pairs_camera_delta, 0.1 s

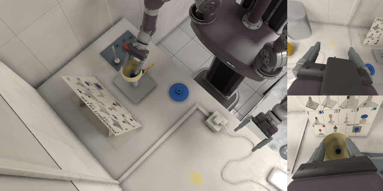R -66 -143 1403, -39 80 45, -82 -53 22, 66. L 428 183 1140, -66 66 36, -59 -75 29, 94. Base. Camera 1506, -4 -32 -95

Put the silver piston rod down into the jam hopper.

R: position x=-4 y=-12 z=-18 rotation rx=+0.0 ry=+0.2 rz=+0.7 | L: position x=+0 y=+0 z=+0 rotation rx=+0.0 ry=-0.1 rz=+0.0 | base forward=+0 left=+0 turn_left=+0.0
